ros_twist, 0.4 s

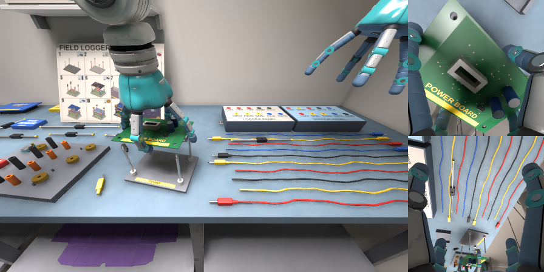R 467 -302 206, -4 18 -98, -83 54 13, 126, tips 0 -73 123, 72 0 123, 0 72 123, -72 0 123. L 407 97 109, 13 -1 -99, 97 -22 13, 76, tips 0 48 123, 79 0 120, 0 -42 122, -75 0 122. Base. Head 0 34. Camera 165 0 268, 82 0 -57, 0 -100 0

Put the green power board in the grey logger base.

right_twist: {linear: {x: 0.000, y: 0.000, z: 0.000}, angular: {x: 0.00, y: 0.00, z: 0.00}}
right_gripper: {position: 0.126}
right_thumb: {thumb_x: 0.000, thumb_y: 0.000, thumb_z: 0.000}
right_index: {index_x: 0.000, index_y: 0.000, index_z: 0.000}
right_middle: {middle_x: 0.000, middle_y: 0.000, middle_z: 0.000}
right_ring: {ring_x: 0.000, ring_y: 0.000, ring_z: 0.000}
left_twist: {linear: {x: -0.003, y: 0.000, z: -0.048}, angular: {x: 0.06, y: 0.00, z: 0.00}}
left_gripper: {position: 0.061}
left_thumb: {thumb_x: 0.000, thumb_y: 0.000, thumb_z: 0.000}
left_index: {index_x: 0.000, index_y: 0.000, index_z: 0.000}
left_middle: {middle_x: 0.000, middle_y: 0.000, middle_z: 0.000}
left_ring: {ring_x: 0.000, ring_y: 0.000, ring_z: 0.000}
cmd_vel: {linear: {x: 0.000, y: 0.000}, angular: {z: 0.000}}
head: {pan: 0.00, tilt: 0.00}
